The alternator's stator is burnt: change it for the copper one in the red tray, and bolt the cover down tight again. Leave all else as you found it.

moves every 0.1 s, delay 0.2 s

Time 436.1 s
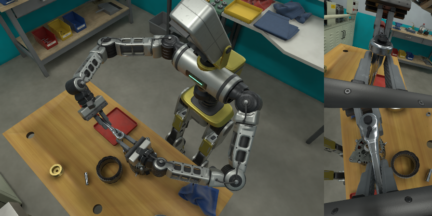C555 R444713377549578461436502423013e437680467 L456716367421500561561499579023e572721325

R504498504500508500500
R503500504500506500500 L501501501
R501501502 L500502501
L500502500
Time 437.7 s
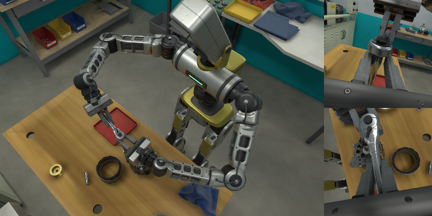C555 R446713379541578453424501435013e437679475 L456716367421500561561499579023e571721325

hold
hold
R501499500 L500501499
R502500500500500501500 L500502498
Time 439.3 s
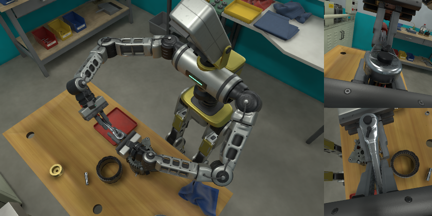C555 R444714377548578460435500424013e437680468 L445717374421499561561499579023e561722330

R503501502502490499500 L524501471
R502501503502494499500 L524502473
R497501497501499499500 L518500485
R492501491501504499500 L510498499
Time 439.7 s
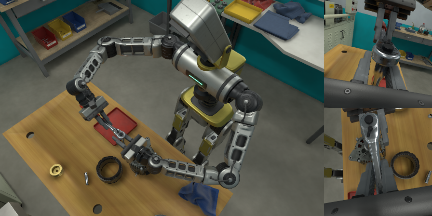C555 R444714377549578462439499421013e437679468 L452717370421500561561499579024e567722328

R493500490501505500500 L495499512
R495500494 L483501520
R497501495 L477502527
R498501497499503501500 L476502527e472497509
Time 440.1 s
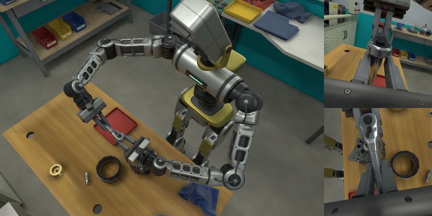C555 R443714376550578463438502421013e437679465 L454717368419499559559499581024e571722326

R503500503499499501500 L482500515e479495506
R509500509499495501500 L491498501e490497503
R509500510500495501500 L505499487
L517500478
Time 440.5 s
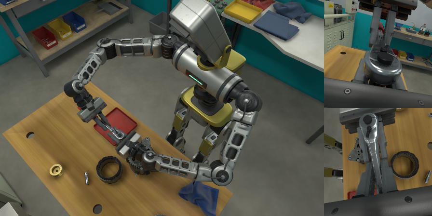C555 R443714376550578463440501420013e437679465 L446718375421499561561499579023e560721330

L524501472
R503501503 L524501473
R497501497501499498500 L518500485
R492501491501504498500 L510498498
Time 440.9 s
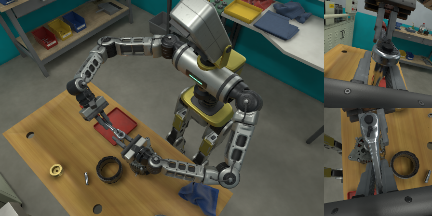C555 R444714377549578462439499421013e437679468 L453718369421500561561499579024e567722327

R493500490501505499500 L495499512
L483501521
L477501528
R498500497498503501500 L476501527
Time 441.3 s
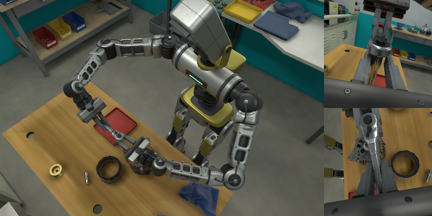C555 R442714376551578463439503421013e437679464 L454717368419500559559499581024e571721326

R504500503499499501500 L482500515
R509500509499495501500 L491499501
R509500510500495500500 L505499486
L517500478
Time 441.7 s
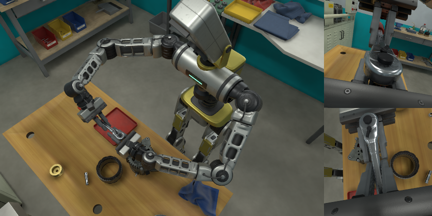C555 R443715376550578463440501420013e437680465 L446718375421499561561499579023e561722330

L524501472
R503501503501495499500 L524501473
R497501497501499499500 L518500485
R492501490501504499500 L510498498
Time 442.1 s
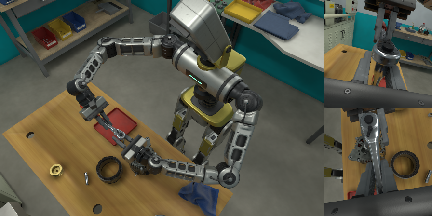C555 R444715377549578462439499421013e437680468 L452718370421500561561499579024e567722328

R493500490501505499500 L495499512
L483501521
R497500495 L477502528
R498500496498504501500 L477501527
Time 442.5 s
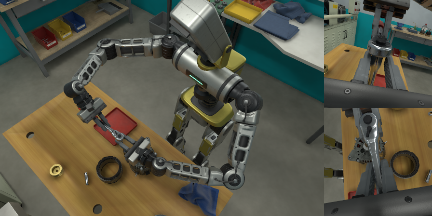C555 R443715376550578463439502421013e437680464 L455718367419500559559499581024e571722326

R501500499499502501500 L484500518
R503499502499500501500 L492499507
R503499502
hold
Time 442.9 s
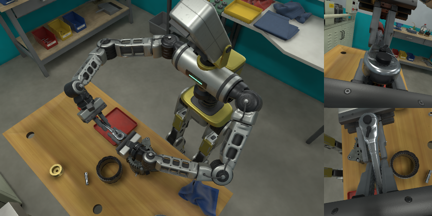C555 R443715376550578463439501421013e437680465 L445718375421499561561499579023e561722330

R501500500500499499500
hold
hold
R505499505500497500500 L498499497
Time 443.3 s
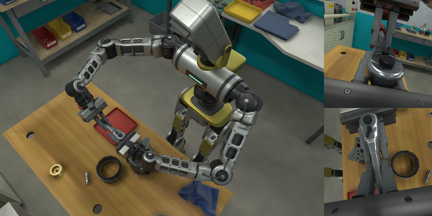C555 R443715376550578462439500421013e437680466 L445718375421500561561499579023e560722331

R508499509500494500500 L498499493
R507500508 L507499486
L517500477
L524501471
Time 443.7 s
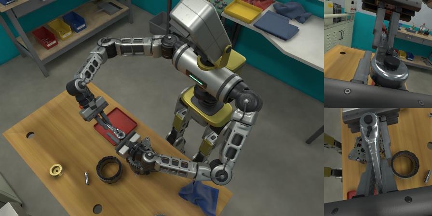C555 R444715378549578462440499420013e437680467 L446718375421500561561499579024e560722331

R503500504 L524501472
R497500496501499498500 L518500485e519497491
R491500489501505498500 L510498499
R492499489500506499500 L495498513
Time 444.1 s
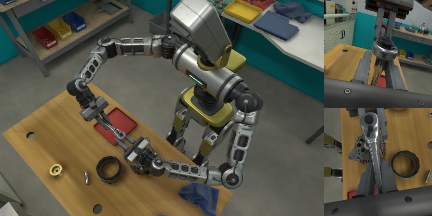C555 R444715377549578462439499420013e437680467 L455718367421500561561500579023e570723327

R494499493 L483500521
L477501529
R498499496499504501500 L477502528
R505499503499499501500 L482500516
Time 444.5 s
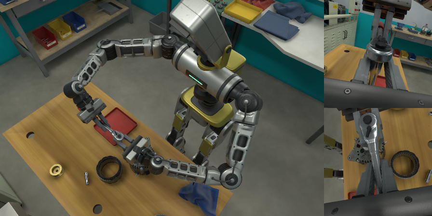C555 R442715376551578463439502421013e437680464 L451718370419500559559499581024e568722327

R510499511499494501500 L491499502
R509499512499494500500 L505499487
R507500508 L517500478
L523502471
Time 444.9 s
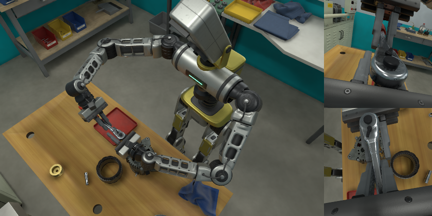C555 R443715377550578462440500420013e437680466 L445718375421500562562499579024e560722330

R503500504 L524502472
R497500496501499499500 L518500484
R491499488501505499500 L510498498
R492499488501506499500 L495499513
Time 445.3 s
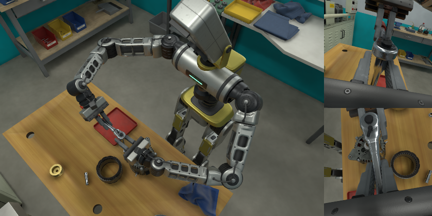C555 R444715377549578462439499420013e437681468 L455718367421500561561500579023e569722327

L483501521
L477502529
R498499496498504501500 L477502528
R504499504498499501500 L483500516
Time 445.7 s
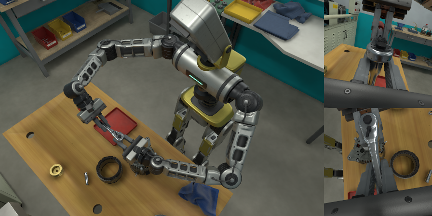C555 R442715375550578463439503421013e437681464 L452718368419499559559499581024e568722327

R510499512499494501500 L491498501
R509499511500494500500 L505499486
R507500508e500496502 L517500477
L524501471
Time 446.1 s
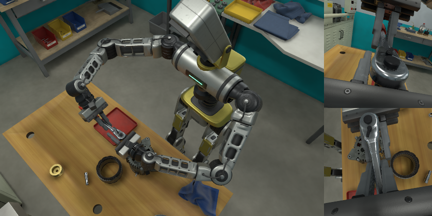C555 R444715377549578462440499420013e437681467 L445718375421500562562499579024e560722331

R503500504 L524501472
R496500496501500498500 L519499484
R490500489501505499500 L510498497
R491500489501506500500 L496499512
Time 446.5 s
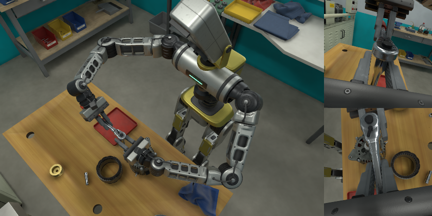C555 R444715377549578462440499420013e437680467 L455719367421500561561500579023e569723327

L483501522
L476501529
R499499496498503501500 L476501529
R505499503498499501500 L482499516
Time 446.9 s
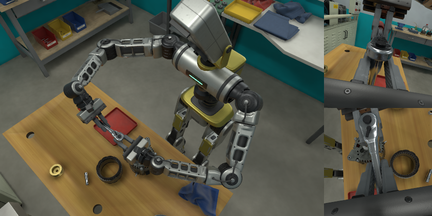C555 R442715376550578463438503421013e437680464 L452718369419500559559499581024e569723327

R511499510498494501500 L490498502
R510499511500494500500 L504499488
L516500478
L523501471
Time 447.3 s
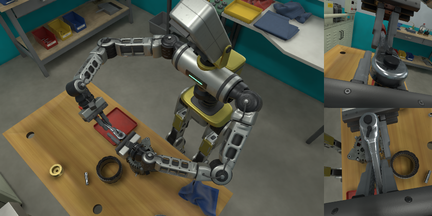C555 R444715377549578462440499420013e437680467 L446718375421499562562499579024e560723331

R503500505 L524502472e526497488
R499500502501497498500 L518500480e519496491
R497500498501500499500 L509499490
R497500497 L503499497
